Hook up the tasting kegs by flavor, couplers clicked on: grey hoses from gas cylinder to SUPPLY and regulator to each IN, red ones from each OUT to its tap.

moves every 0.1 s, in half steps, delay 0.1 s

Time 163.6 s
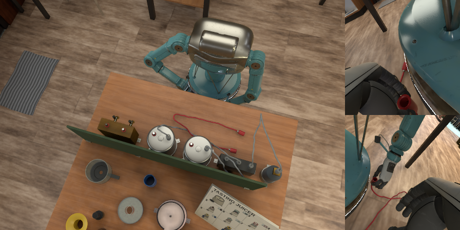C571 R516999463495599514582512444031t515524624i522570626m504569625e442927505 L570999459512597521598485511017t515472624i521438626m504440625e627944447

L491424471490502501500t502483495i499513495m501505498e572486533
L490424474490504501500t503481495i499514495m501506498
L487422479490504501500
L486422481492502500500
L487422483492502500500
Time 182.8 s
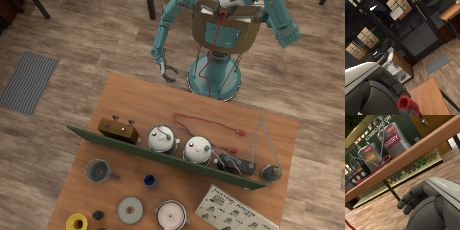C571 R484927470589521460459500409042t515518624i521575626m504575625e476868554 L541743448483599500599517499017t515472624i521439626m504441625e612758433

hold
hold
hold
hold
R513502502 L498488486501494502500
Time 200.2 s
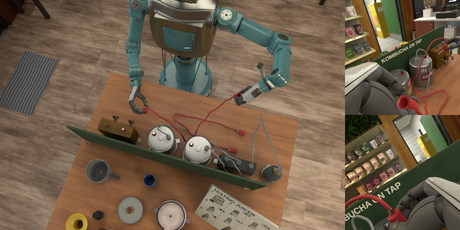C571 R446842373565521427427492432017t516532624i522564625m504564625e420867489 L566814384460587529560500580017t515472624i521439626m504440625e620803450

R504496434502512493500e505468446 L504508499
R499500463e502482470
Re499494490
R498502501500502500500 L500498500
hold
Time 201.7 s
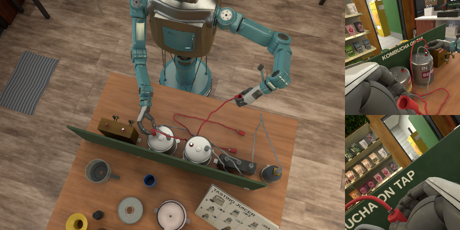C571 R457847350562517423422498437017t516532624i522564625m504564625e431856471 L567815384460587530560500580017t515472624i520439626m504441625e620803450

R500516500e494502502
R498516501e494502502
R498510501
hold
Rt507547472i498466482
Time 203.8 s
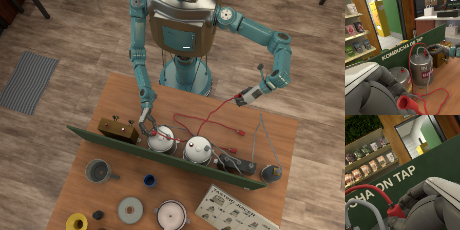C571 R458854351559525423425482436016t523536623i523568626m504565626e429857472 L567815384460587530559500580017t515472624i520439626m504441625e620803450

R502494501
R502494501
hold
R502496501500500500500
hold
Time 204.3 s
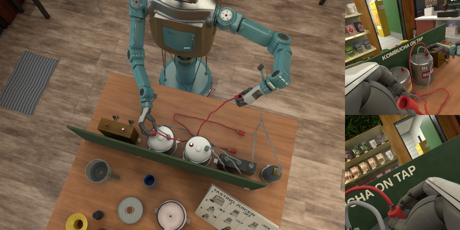C571 R458854351559527424425483436016t521535623i522568626m504565626e427856472 L567815384460587530559500580017t515472624i520439626m504441625e620803450

hold
R498498499500498500500t501535481i498471488m501485493 L477496515501498502500
R495500497t500513495i499490497m500495498 L453490533
R495500497t499500500i499501500m500501500 L431484548501496504500
R496498499t499500499i498502500m500502500 L418482553502496506500t501482495i500515494
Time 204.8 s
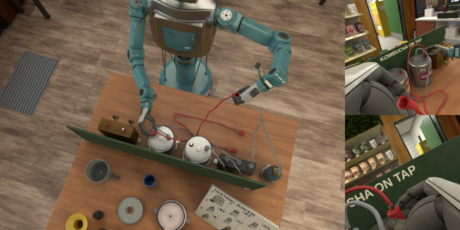C571 R457854351560527424425483436018t522533624i523567626m504565625e427856471 L560814388459586530558500581017t515472624i520439626m504441625e621802453

R487498512t500500499i499503500m500503500 L410484556504496505500
R478498531t500500499i500503500m500503500 L408486556504496505500
R473496564t499495500i500505500m500506500 L406486557504496505500
R475492593t496493501i499502500m500503500e440534572 L408486554502496506500
R465490602t495494501i499499500m500501500e432530580 L407488552502496506500
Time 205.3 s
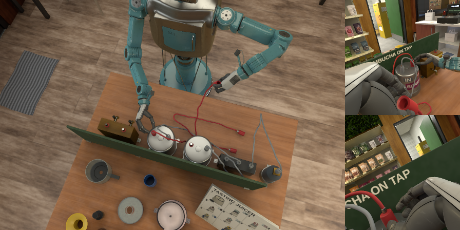C571 R453853360559527424425483436028t521529623i522573626m504570626e417861481 L536810403454584530555501584017t513472624i522440625m504440625e620802451

R454492599500500500500i499497500m500499500e433522582 L405490551504494505500t504481495i499514495e474500460
R442494594500502500500t497498501e435514584 L404494549504494505500
R437492591500504500500e438504587 L403496547504496505500
R435494590500506500500i500499499e441498588 L403500547504496505500
R432494587e444490592 L401500546504496505500
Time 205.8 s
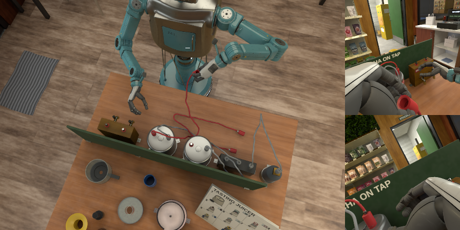C571 R439850386557527423424483438032t515524625i521570626m504570626e400864504 L510808416449581529551501586016t514471625i523440626m504440625e609803437

R427496586499506498500e445484595 L400504542504496505500
R428494588499506498500 L399508538502494506500
R430494587500506500500 L400512536502494506500
R429494585 L399514532504494507500t504482494
R429494585500504500500 L398522528504496505500
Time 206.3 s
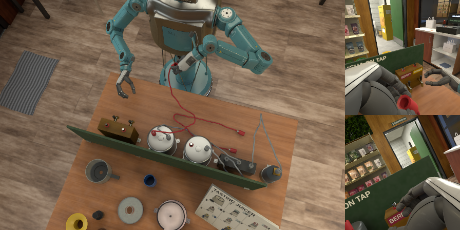C571 R420849410553527420421484442031t515524625i521569625m504570626e387857531 L483809427444578528547502588016t514471625i523440626m504440625e585802420

R429494585500506500500e477444607 L399526524502496506500
R429494585498506501500e489442605 L399532519502494506500
R429494585498506501500 L400538515502494506500
R429496584500506500500 L401544512504496505500
R427496584500506500500 L405550509504496505500
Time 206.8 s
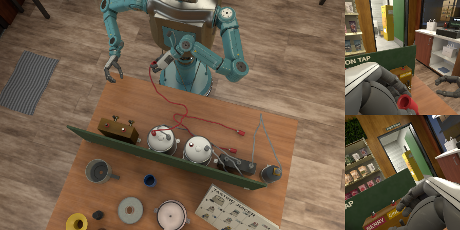C571 R403847430550527418418483445031t515524625i521569625m504570626e384844554 L458817432440575528543502590016t514471624i523439626m504440625e562806414

R427496584500506500500 L412560507502494506500e423538508
R429496584500506500500 L422570504502494506500
R439496570500506500500 L437582498502494506500t504482495i497515494
R455496551 L453596491502496506500
R474498526 L479604485502496506500e503568518
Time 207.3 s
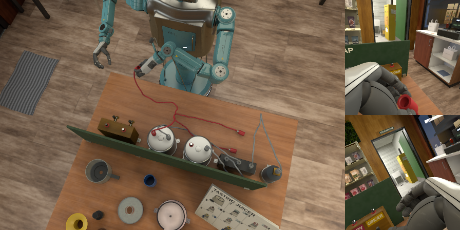C571 R383846453546527416416483449031t515524625i521569625m504570626e394830577 L434836434435571527539501592016t515471624i522439626m504441625e541821418

L501600483504496505500e521562515
L509562487503496503500t503484496i500514495m501501500e520540511
R500500500 L505522494t502487497i500512496
hold
hold
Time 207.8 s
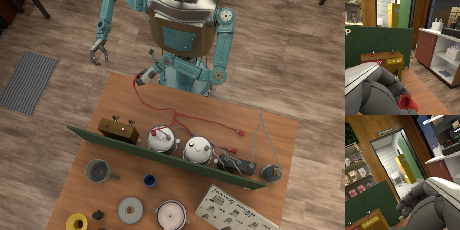C571 R381846455546527415416483449031t515524625i521569625m504570626e394829578 L433852431432569526537501593017t516472625i522439626m504441625e544830420

hold
L500500500
hold
hold
hold
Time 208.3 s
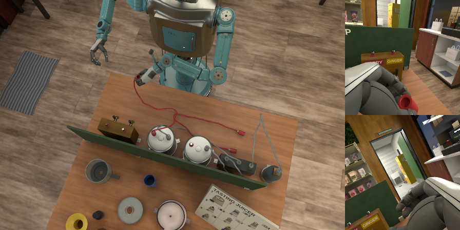C571 R381846455546527415416483449031t515524625i521569625m504570626e394829578 L433852431432569526537501593017t516472625i522439626m504441625e544830420

hold
hold
hold
R501504498
R501526489 L504506493496502493500
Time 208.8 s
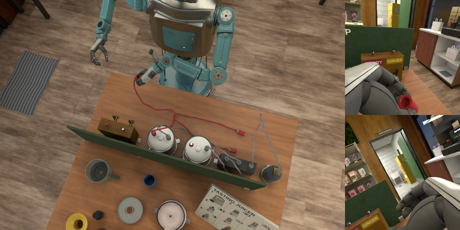C571 R381846455546527415416483449031t515524625i521569625m504570626e394830578 L433852431432569526537501593017t516472625i522439626m504441625e544830420

R500550479500502500500 L508516485492502486500
R498564473503502503500 L512528478489504476500
R498564471509502508500 L515536475485506469500
R500544479516506518500 L517538472484506465500
R502522487524508524500 L516538470483506463500e477464492
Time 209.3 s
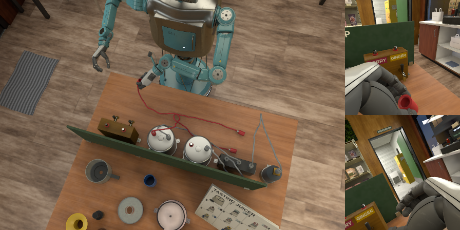C571 R381858450544530415415482450031t515524625i521569625m504570626e395839572 L436858427445581521540502592017t516472625i522439626m504441625e543825419

R502512493527508528500e457456488 L515538473483506463500t501486496m500501500e474464495
R502512491527508528500 L515540473484506465500t501485496e473474500
R502512491527508528500 L513542473484506465500t501486496e470480503
R503510491527508528500 L513544473484506465500e466486506
R503512491527508528500 L512544476484506465500e463490509
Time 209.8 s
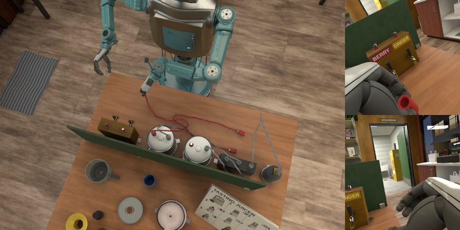C571 R381864447525561424418472451031t515524625i521569625m504570626e382828565 L442871418479597508546502589017t515472625i522439626m504440625e534817418

R503512489527508528500 L510546478484506465500e460494514
R503512489527508528500 L509550481482506466500e458506519
R503512489527508528500 L506552484482506468500e459526523
R501512489524508524500e463474430 L501556489489504476500e470548526
R497510490521508523500e483510451 L496556493494502485500e479556527
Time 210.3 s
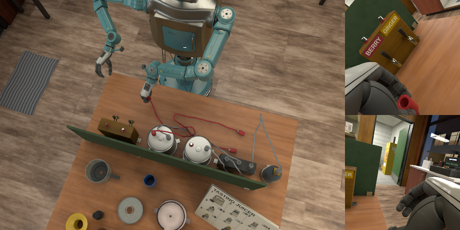C571 R381868445502581441422464449031t515524625i521569625m504570626e370820549 L445884412510599493551501586017t515472624i522439626m504440625e523822424

R500510492523504522500e499532467 L489554497496502493500e482556530
R501512489528496517500 L481548506e480552533
R498512486531488512500 L476538509t502485496m500503499e479544533
R495514485532484509500 L474532510500500500500t502483495i498513495e478538531
R494510485533480507500 L476524511t502485496i499512496e479530529
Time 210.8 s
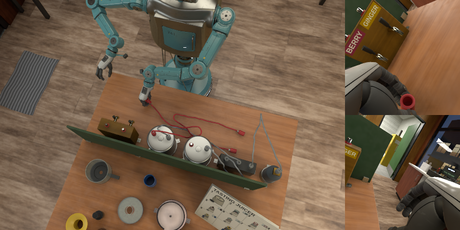C571 R380872443488592462430465438031t515524625i521569625m504570626e369825541 L441897412515598491552500585018t515472625i522440626m504439625e518835432

R490508486533480507500 L477516513t502483495i499513495e483522526
R491504490524484505500 L484510511t502481495i499514495m500504499e489514518
R496502495513492502500
hold
L498502501
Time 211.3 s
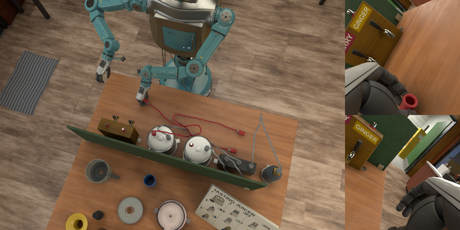C571 R378874441488597481440478423031t515524625i521569625m504570626e369825536 L437900414516598491552500585018t515473625i521440626m503439624e515838436

hold
hold
hold
hold
Lt501481495
Lt500491498i500507498m500502500
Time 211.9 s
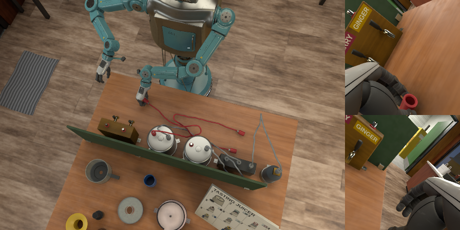C571 R378874441488597481440477423031t515524625i521569625m504570626e369825536 L437900414516598491552500585018t515473625i521440626m503440624e515838436

Lt501500500i500499500m500500501
Lt500501500m500499500
Lt500501500i500498500m500498500
Lt500501500i500498500m500497500
Lt500502500i500497500m500496500
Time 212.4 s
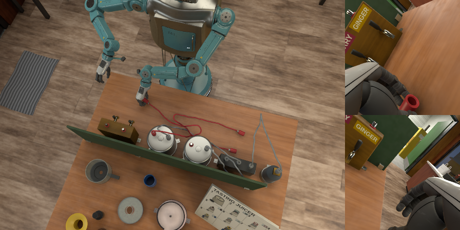C571 R378874441488597481440477423031t515524625i521569625m504570626e369825536 L437900415515598491552500585023t515476625i521437626m503438625e515838436

Lt500505499i500492499m500492500
Lt500503499m501493500
Lt500501500
Lt500499500i500499500m501499500
hold
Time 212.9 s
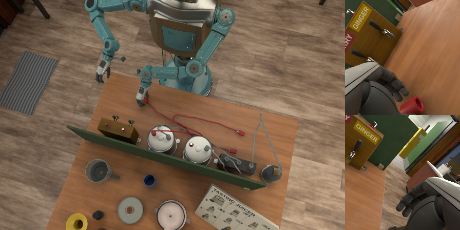C571 R378874441488597481440477423031t515524625i521569625m504570626e369825536 L437900415515598491552500585035t515479625i521429625m504429625e515838436

Lt500498500
L502490499
L506472498
R513502494502500501500 L522450496
R535506484504500501500 L543430489
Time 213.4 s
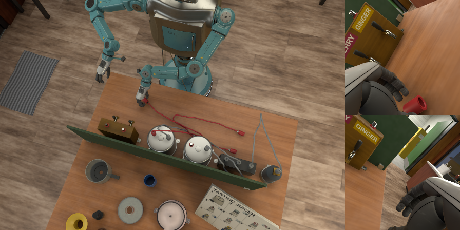C571 R378874441488597481440477423031t515524625i521569625m504570626e369827536 L438896414515598491552500585032t515477625i521430625m504429625e518836433

R560510472509498502500 L562426484500496500500
R580514462513496502500 L576432482498492501500e566472454
R589514457513496502500 L584440481498492499500
R591514456513496502500 L588444480498492499500
R591516456514494504500 L591450477498490499500
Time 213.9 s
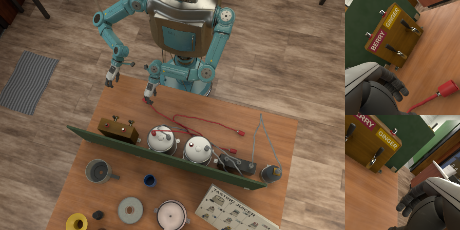C571 R397877432487599490442484420031t515524625i521569625m504570626e381849516 L456878410515598490548502587032t515477625i521430625m504429625e536830422

R591516456514494504500 L593454477498490499500
R591516456515496502500e563530409 L594458479499490498500e580478481
R592514458515496502500 L596460478499490498500e581474485
R590514459513496502500 L595462476498490499500e583476492
R589516457513496502500 L596464478498490499500e585480498
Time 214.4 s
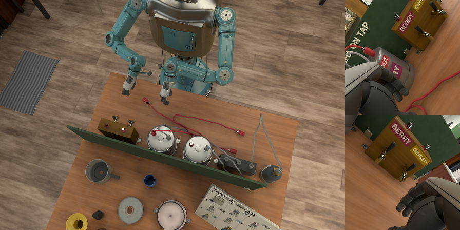C571 R421881421484599503446494416031t515524625i521569625m504570626e398857491 L482866404516598489541504591032t515477625i521430625m504429625e558825417

R580514462511496501500 L598464478498490499500e587478504
R564512471509498502500 L597468476498490499500e589478511
R539506482506498500500 L597468476498490499500e589476518
R517502493 L596470478498490499500e590474523
L584474481498492499500
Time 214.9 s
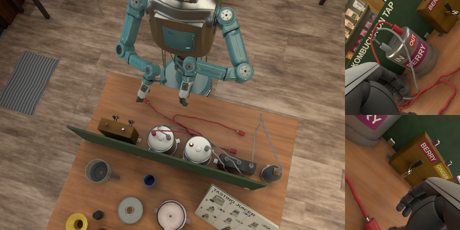C571 R438884414482598511448500415031t515524625i521569625m504570626e411857480 L508857398517598488532506594032t515477625i521430625m504429625e583818421

L568478484499494498500
L543486489499496498500
L517494495
L502500499
hold
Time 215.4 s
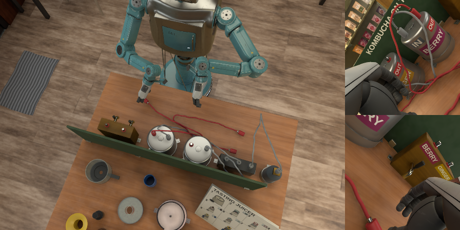C571 R438884414482598511448500415031t515524625i521569625m504570626e411857480 L520853395518598488528507596032t515477625i521430625m504429625e592816425

hold
R499512502500508500500 L500500500
R500530506500520500500
R502544508500528500500
R500552506498532501500
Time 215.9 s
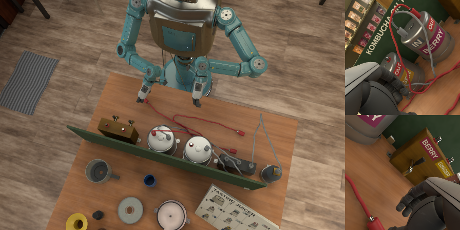C571 R438887414483598512442500418031t515524625i521569625m504570626e412859481 L520853395518597488528507596032t515477625i521430625m504429625e592816425

R499550504498526501500
R501546502
R500538500500504500500
R500532500
R500520500
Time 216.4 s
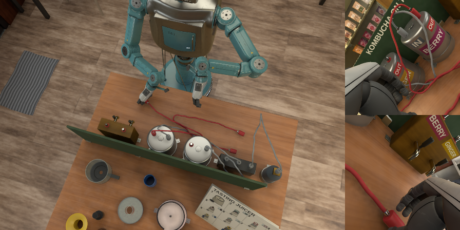C571 R438900416485598515429500430031t515524625i521569625m504570626e418863484 L520853395518597488528507596032t515477625i521430625m504429625e592816425

hold
hold
Rt500502500m500499500
Rt500506500i500496501m500494500
Rt500506500
Rt500506500i500495500m500494500
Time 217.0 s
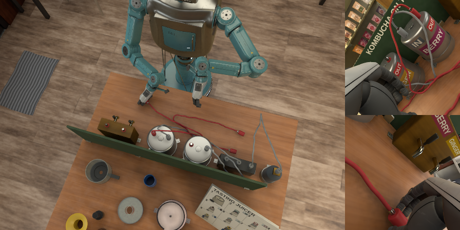C571 R438902415486598514429500430028t515526625i521569625m504568626e418863484 L520853395518597488528507596032t515477625i521430625m504429625e592816425

Rt500501500i500493500m500499500
Ri500493499
Rt501515496i500492498m500494498
Rt504536485i499481492m501488495
Rt507550471i498471484m501483491
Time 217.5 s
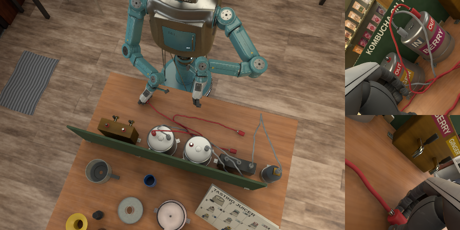C571 R438902415485598514429500430021t515528625i521562626m504564626e418863484 L520853395518597488528507596032t515477625i521430625m504429625e592816425

Rt507551469i498468482m501481491
Ri498467482m500480491
hold
hold
hold
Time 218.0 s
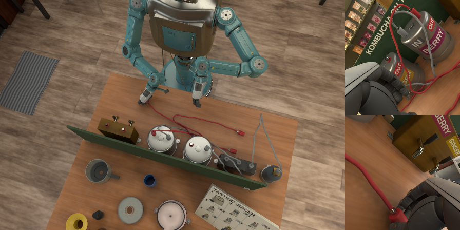C571 R438902415486598514429500430017t515531624i520563625m502563625e418863484 L520853395518597488528507596032t515477625i521430625m504429625e592816425

hold
R499488498
R497470497
R492448488498500499500
R484430480490502495500e480478481
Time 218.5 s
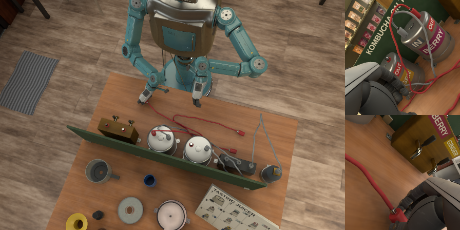C571 R438897415486598514429500430017t516531624i520563625m502563625e417862482 L520853395518597488528507596032t515477625i521430625m504429625e592816425

R478430475482504489500
R476442476474506483500
R477452478469508480500
R479456477467508480500
R476458476469508480500
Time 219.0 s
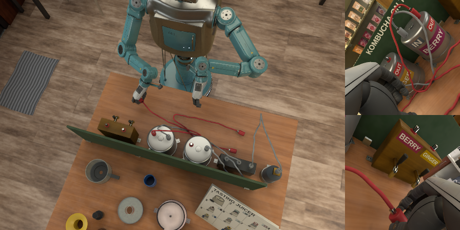C571 R432881408499600493425495434017t516531624i520563625m502563625e411860484 L520853395518598488528507596032t515477625i521430625m504429625e592816425

R476458474469508478500
R474460474467508479500
R475462472467508480500
R475464472467508480500
R474464470467508479500e485504521
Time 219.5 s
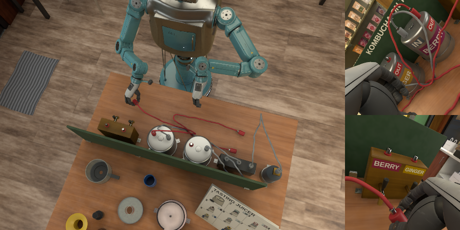C571 R426870399516592464419492442017t516531624i520563625m502563625e407861490 L520853395518597488528507596032t515477625i521430625m504429625e592816425

R473466471467508479500
R473466471467508479500
R474468470467508479500
R474468468467510480500
R474468468467510480500t505549469
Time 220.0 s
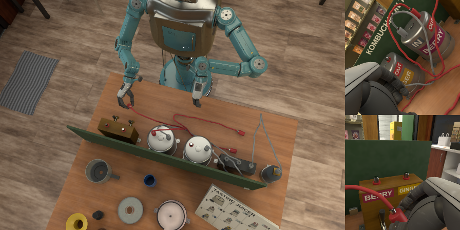C571 R420860390529572437414492450017t516531624i520563625m502563625e406863494 L520853395518597488528507596032t515477625i521430625m504429625e592816425

R474470468467508479500
R471470467467508479500
R471472467469508478500
R473472466469508478500e516506497
R475472466467508480500e521506492
